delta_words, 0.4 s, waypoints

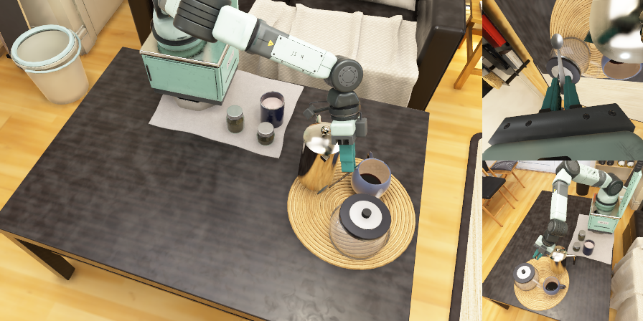R 234 809 530, 14 84 -53, 39 44 81, 12. Camera 1047, -3 83 56, 100 3 0

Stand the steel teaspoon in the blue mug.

R right 149 away 65 tipaway 7 cw 15 tipright 16 close 12
